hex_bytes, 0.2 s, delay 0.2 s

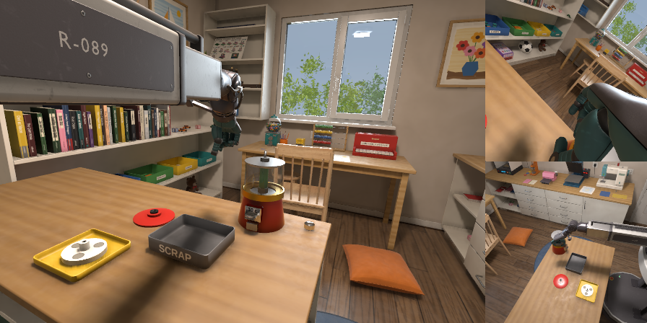R -68 160 737, -12 99 3, 17 -1 99, 21, tips 16 20 105, 17 76 105, 6 37 87, -9 31 79, -19 32 71. Base. Camera 380, 1 24 97, 100 -4 0

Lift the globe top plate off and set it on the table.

60D8656BC7FD85C7FAC6C800800800800800800800800800800800800800800800800800800
